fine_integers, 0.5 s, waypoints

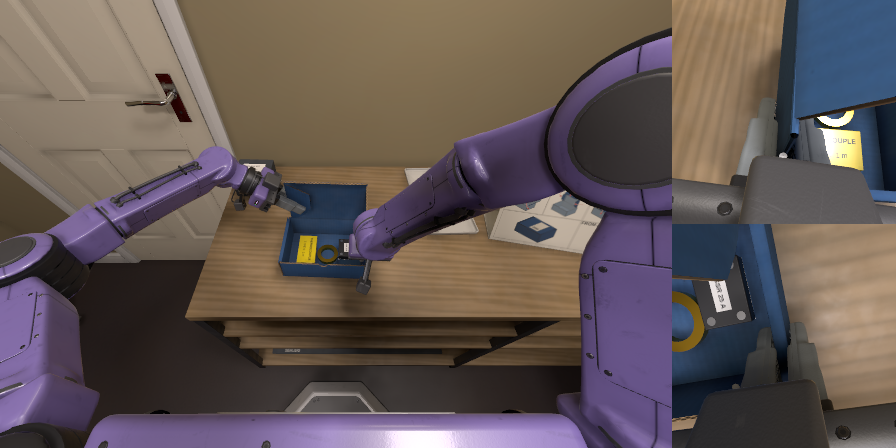R 459 -78 61, 35 -2 -94, -6 -100 0, 11. L 572 94 130, -3 -82 -58, -99 9 -7, 15. Base. Head 0 52. Camera 124 0 622, 62 0 -79, 0 -100 0
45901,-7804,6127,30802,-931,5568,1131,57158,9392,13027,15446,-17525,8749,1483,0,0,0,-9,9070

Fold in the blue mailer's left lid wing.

45911,-7838,5711,30793,-889,5557,0,54936,14843,13203,15695,-17580,8793,7755,3,0,0,-7,9069
